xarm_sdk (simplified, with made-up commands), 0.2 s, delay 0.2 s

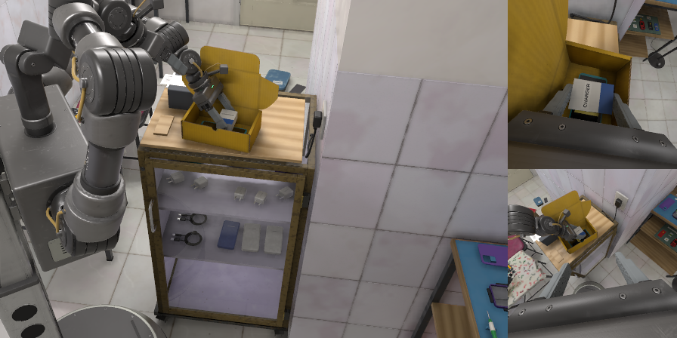R 348 -39 1382, 62 16 -76, 36 -93 9, 82. L 583 109 1064, 43 -43 -79, -71 -70 0, 70. Base. Camera -20 -1013 1970, 40 63 -66, 86 -50 5
right.set_servo_cartesian([348.1, -39.2, 1381.9, 173.3, -39.7, 25.3])
right.set_gripper_position(630)
left.set_servo_cartesian([582.9, 109.1, 1063.9, -179.8, -37.7, -45.6])
left.set_gripper_position(544)
base.move(0.0, 0.0, 0.0)

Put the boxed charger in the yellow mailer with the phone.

right.set_servo_cartesian([348.4, -39.0, 1381.8, 173.2, -39.7, 25.3])
left.set_servo_cartesian([585.6, 107.0, 1031.5, -180.2, -38.1, -45.4])
left.set_gripper_position(637)
